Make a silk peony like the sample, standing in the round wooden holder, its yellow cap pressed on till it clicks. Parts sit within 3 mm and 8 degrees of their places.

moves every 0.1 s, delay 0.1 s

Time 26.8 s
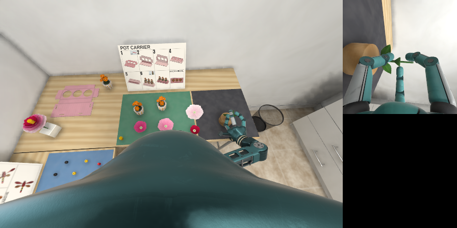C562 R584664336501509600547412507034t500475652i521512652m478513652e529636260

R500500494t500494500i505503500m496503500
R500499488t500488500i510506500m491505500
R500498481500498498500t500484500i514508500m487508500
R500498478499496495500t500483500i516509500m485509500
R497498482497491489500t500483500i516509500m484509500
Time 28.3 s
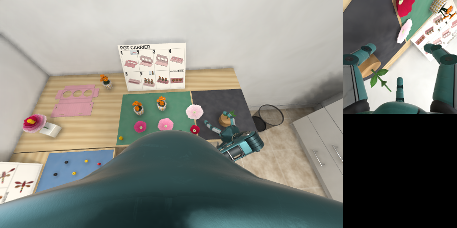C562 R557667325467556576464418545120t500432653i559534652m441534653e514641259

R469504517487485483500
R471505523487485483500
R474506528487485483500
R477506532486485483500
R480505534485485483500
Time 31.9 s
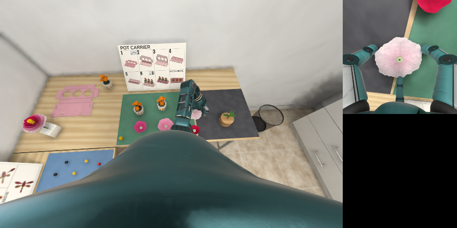C562 R536688354500600500403500526106t500437653i552530652m447530653e506631294

hold
Rt500503500i496498500m504498500
Rt500503500i496498500m504498500
Rt500503500i496498500m504498500
Rt500503500m504498500
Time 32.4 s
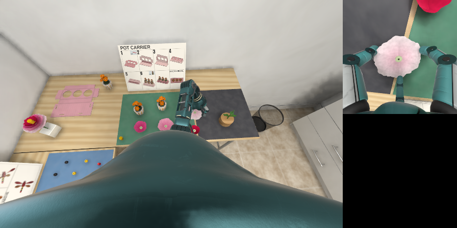C562 R536688354500600500403500526100t500441652i549528652m449529652e506631294

hold
hold
R500495500t500503500i496498500m505497500
R501489500500499500500
R504483500500495500500t500503500i497498500
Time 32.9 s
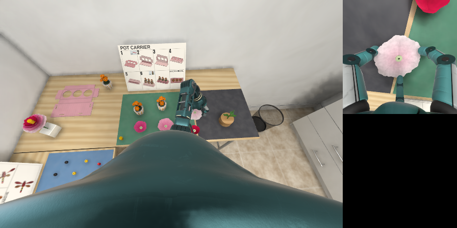C562 R536685354500600500403500525095t500442652i546527652m451528652e506631294

R509479499500490500500
R519471497500487500500m503498500
R528464495500486500500t500502500i501500500m502499500
R534460495500487500500t500501500
R536461495500488500500i502501500
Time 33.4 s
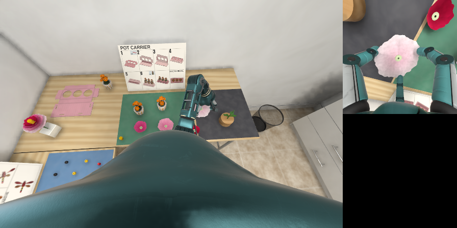C562 R550667352500600500400500501094t500442652i545526652m451528652e510631293

R537461495500488500500
R537462495500488500500m501499500
R537463495500488500500
R536465495500487500500
R528474496500487500500
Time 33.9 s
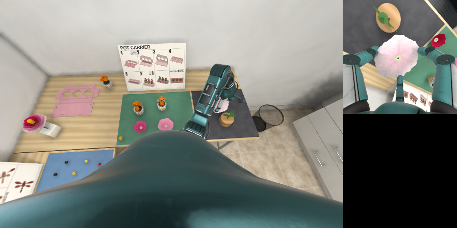C562 R567649349500600500402500481095t500442652i546527652m451528652e522625296

R519484497500487499500
R510494498500490499500
R503499499500494500500
R500501500
R500501500i503502500m499500500
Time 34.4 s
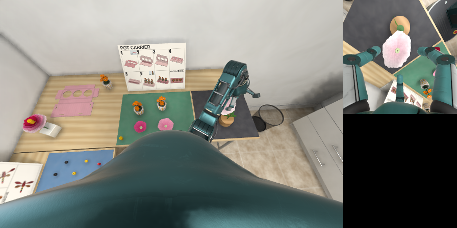C562 R573645348500600500406500466094t500443652i546527652m452528652e526623296

R500501500
hold
hold
hold
hold
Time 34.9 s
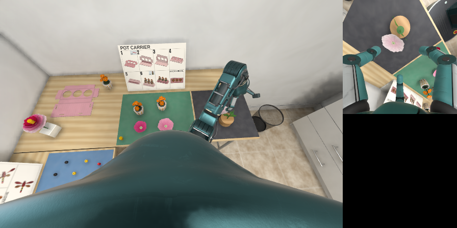C562 R573645348500600500406500466097t500443652i549528652m451528652e526623296

hold
R500500500500502500500t500497500i503502500m497502500
R500501501501505499500t500491500i508505500m492505500
R499502503501509499500t500486500i512507500m487507500
R499506506501512498500t500486500i515508500m485509500
R499513512502517498500t500482500i515509500m485509500
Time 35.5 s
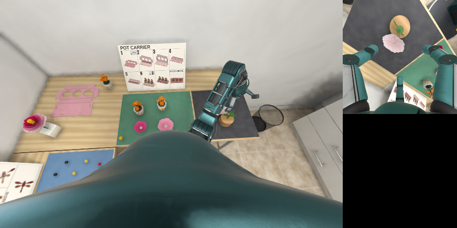C562 R573646349501600501403501475119t500432653i559534653m441534653e525623297

R498520517502520497500t500488501i512507500m488507500
R500526520502521497500
R502529521503521497500t500496499m498501500
R504530516503522497500
R505527511503521497500t500499499
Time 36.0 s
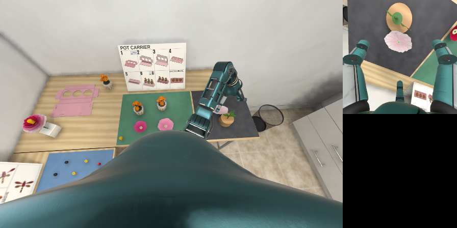C562 R573659358507600503401506513148t500416653i573542653m427542653e523619302

R504523506502518497500
R503517504502515498500
R501511502501510498500
R500507501501506499500
hold
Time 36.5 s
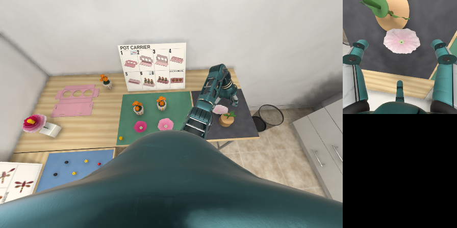C562 R575669361512599504409509540148t500416652i573542653m427542653e524616306

R500501500500501500500
hold
hold
R500504500
R500509500
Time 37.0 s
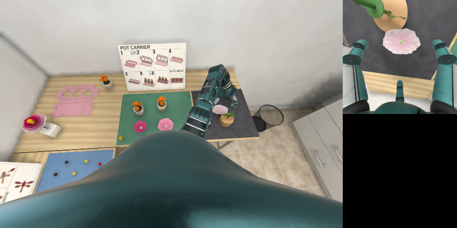C562 R575669361512599504409509541148t500416652i573542653m427542653e524615306

R500517499
R500523500
R500526500
R500525501500500501500
R498521500500499503500
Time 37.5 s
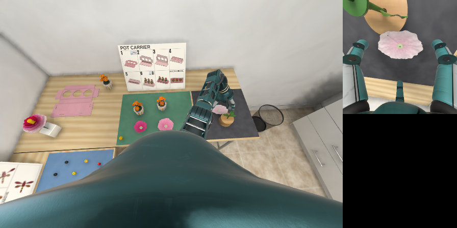C562 R575682361511599503409509541148t500416652i573542653m427542653e524614308

R496517500499499505500
R493512500498498506500
R490508501498498506500
R487505501498496505500
R485502501499495503500t500503500i498499500m502499500
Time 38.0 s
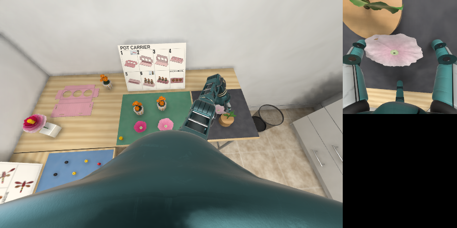C562 R570688361501600500407501537148t500416652i573542653m427542653e526609311

R485501500500494501500t500506502i494496502m506496502
R485500500500493500500t500502500i499499500m501499500
R485500500500493500500t500501500i499500500m501500500
R485500501500493500500t500506501i492495502m508495502
R486501501500493500500t500501500i500500499m500500499
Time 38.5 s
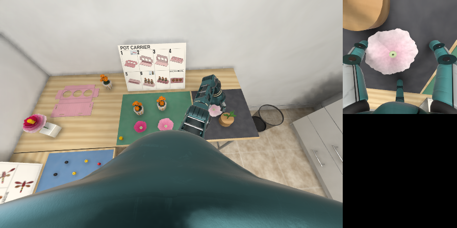C562 R562688361500600500403500525141t500421653i568539654m432539654e520618306

R487500500500494500500t500503500i498499499m501499499
R490500500500496500500t500502499i500500498m500500498
R494500500500497500500i498499499m502499499
R497500500t500503500i497498500m503498500
R499500500t500505501i492495502m508495502
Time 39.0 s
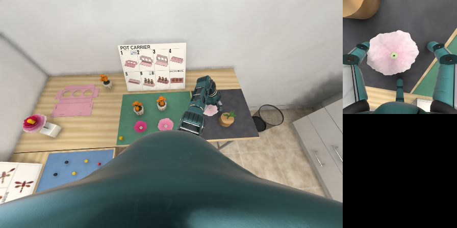C562 R558688361501600500402501518134t500425653i565538653m435538653e517621303

Rt500501500i499499500m501499500
Rt500504501i493496501m506496501
Rt500512501i484491501m516491501
Rt500500499i501500499m499500499
R502500500t500497499i503502499m497502499
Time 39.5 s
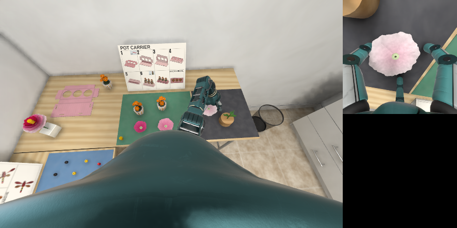C562 R558688361500600500402500518108t500435654i552530654m447530654e517621303

R504500499t500496499i507504498m493504498
R507499498
R509499497
R508499498
R505500499
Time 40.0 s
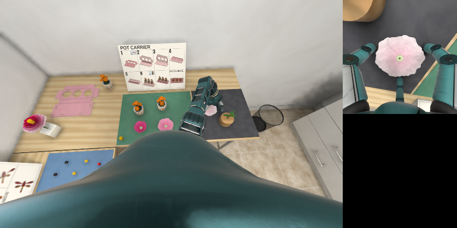C562 R561688361500600500402500518121t500431653i559534652m441534652e519621303

R502500499
hold
hold
hold
R497500500t500502500i499500500m501500500
R495500499t500505500i495497501m504497501
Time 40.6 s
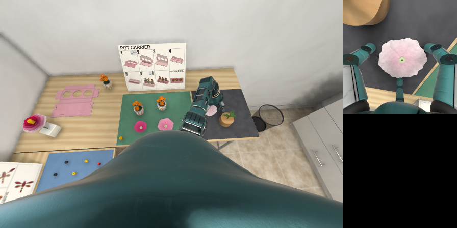C562 R562688360500600500402500518121t500431653i559534652m441534652e519621303

R495500499t500503500i498499500m502499500
R498500500t500502500i497498500m503498500
Rt500501500i497498500m503498500
Rt500499500i499499500m501500500
Rt500500499i501501500m499501500
Rt500501500i499500500m501499500
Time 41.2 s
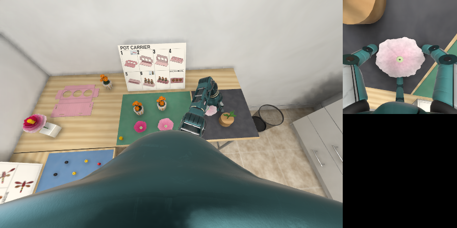C562 R560688360500600500402500518112t500435652i555532653m444532653e518621302

Rt500503500i496498500m504498500
Ri499499500m501499500
Rt500504500i497498500m503498500
Rt500504500i497498500m503498500
Rt500499500i499500500m501500500
Rt500501500i497498500m503498500
hold
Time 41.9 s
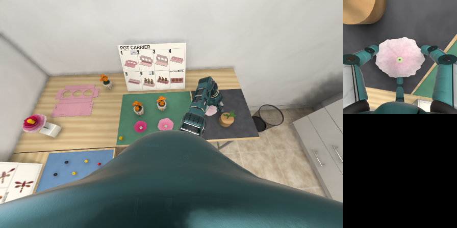C562 R560688360500600500402500518104t500439652i551530652m448530653e518621303

Rt500503500i496497500m504498500
Rt500503500m504498500
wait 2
R500494500i496498500
R500486500500499500500
R501475499500496500500
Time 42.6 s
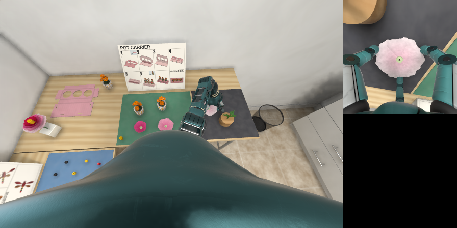C562 R560685360501600500401500517103t500439652i551529652m449530652e518622302

R502466497500493500500
R505456495500492500500
R508449494499492500500
R511447492499492501500
R514448490500491501500
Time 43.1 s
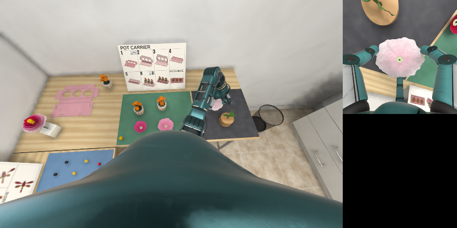C562 R564661357500600500400500503102t500439652i551529652m449530652e520623300

R518452485500489500500
R521459482499487500500
R519475484499486500500
R515491488500487500500
R509501494500490500500
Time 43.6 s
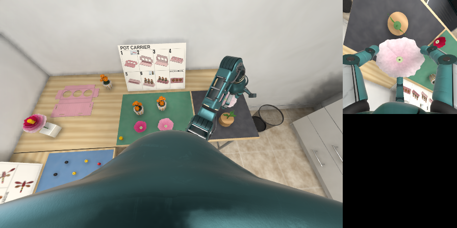C562 R573644350500600500402500480102t500439652i551529652m449530652e526622298

R503503498500494500500
R500502500500497500500
R500501500
hold
hold
R504500495
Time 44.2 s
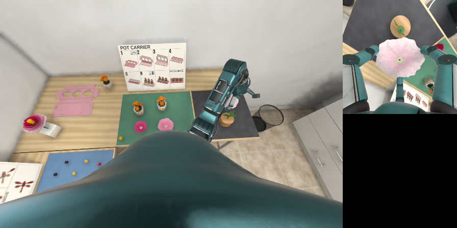C562 R574645349500600500403500474102t500439652i551529652m449530652e527622297

R509501490
R515502483
R520503479
R520505479
R516508483
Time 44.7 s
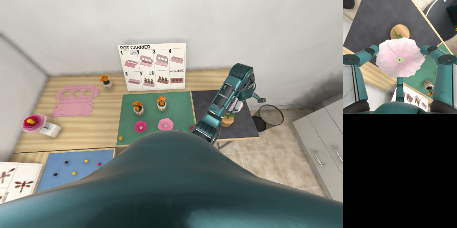C562 R581646341500600500403500474102t500439652i551529652m449530652e530624292

R509510490
R504510495
R501509499
R500507500
R500505500
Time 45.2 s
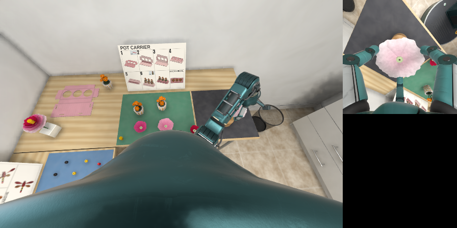C562 R584651337500600500403500474102t500439652i551529652m449530652e530626289

R500505500
R500509500
R500513500
R500514500
R500513500
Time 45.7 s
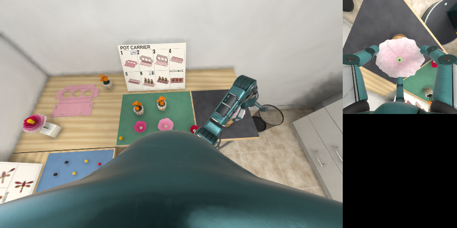C562 R585656337500600500403500474102t500440652i551529652m449530652e529627287

R500509500
R500506500
hold
hold
hold
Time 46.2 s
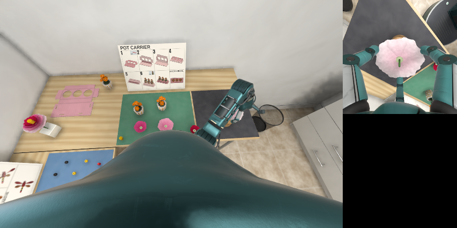C562 R585659337500600500403500474102t500440652i551529652m449530652e528628287

Rt500501500i498499500m502499500
Rt500499500i500500501m500500501
Ri501501500m499501500
Rt500498500i501501500m498501500
Rt500497500i502501500
Rt500497500i503502500m497501500
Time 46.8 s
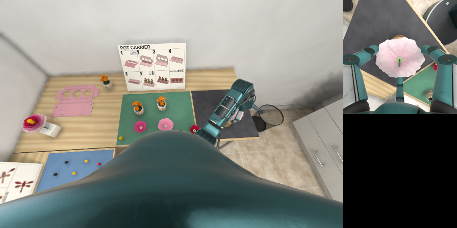C562 R585659337500600500403500474106t500438652i552530653m447530653e528628287

Rt500494500i507504500m494503500
Rt500496500
hold
hold
hold
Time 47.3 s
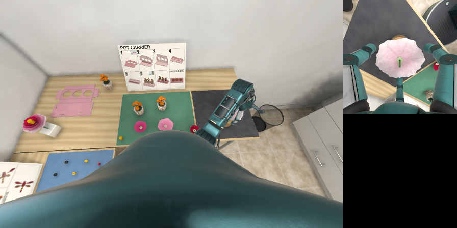C562 R585659337500600500403500474119t500432652i559534653m442534653e528628287

hold
hold
R499499500
R499498500
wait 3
R500494500t500507500i496498500m504498500
R500487500
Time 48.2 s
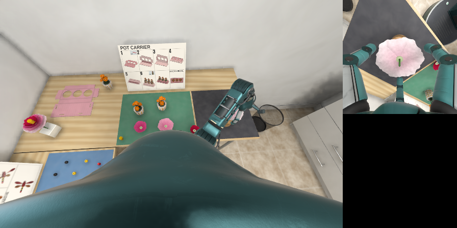C562 R584659337500600500403500474119t500433652i559534653m442534653e528628287

R497480500503499498500i496498500m504498500
R490478501506498495500t500497500i499500500m501500500
R471483502508497494500t500503500i492495500m508495500
R454490504509496495500t500498500i498499500m502499500
R445497504507496497500t500503500i496498500m504498500
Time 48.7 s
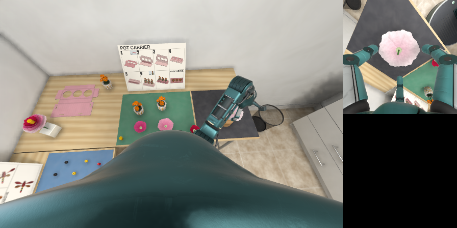C562 R573649339508599512405511471103t500439653i551529653m449529653e521633283

R445500503504497499500t500501500i502501500m498501500
R446503501503498501500t500501500
R445505499503498502500
R446506496502498502500
R446507494501498503500
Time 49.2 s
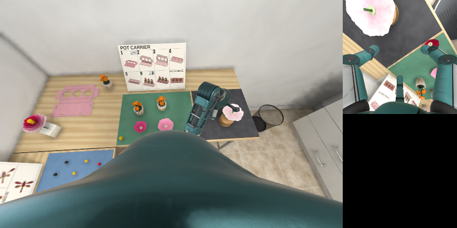C562 R547650340508598519406514468105t500439653i553530653m448530653e506639275

R446509493501498503500
R447511492501498503500
R448513490500498504500
R449515488499498504500
R450517486498498504500
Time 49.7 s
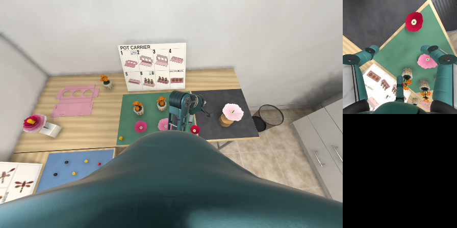C562 R518656335503598521407510465105t500439653i553530653m448530653e497642265

R452520485497498504500
R454524485496497503500
R457527485494497502500
R465527487491498501500
R473526490490498499500
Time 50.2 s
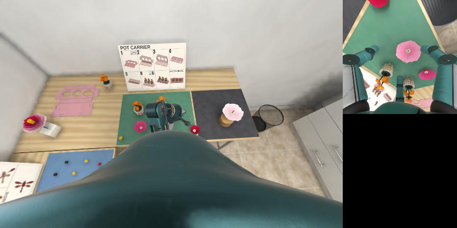C562 R493668327498599513408504461105t500439653i553530653m448530653e494643258

R484519495490498499500
R493510498492498499500
hold
hold
R501500500
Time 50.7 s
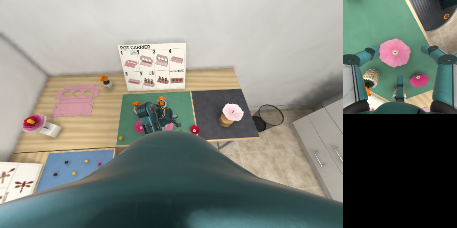C562 R487675325500600500409500458105t500439653i553530653m448530653e492643260

R500500500500500500500
R500501501
R501503505
R502506509
R502514510
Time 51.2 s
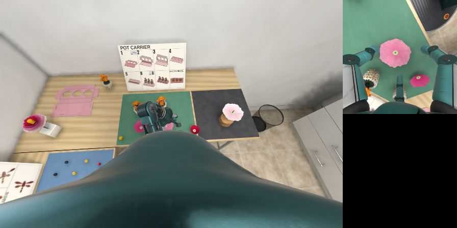C562 R488676326500600500409500458105t500439653i553530653m448530653e492643261

R502521509
R501521505
R500517501t500501500i499499500m501499500
R500512499t500504500i496498500m504498500
R500507500t500501500i499499500m501499500
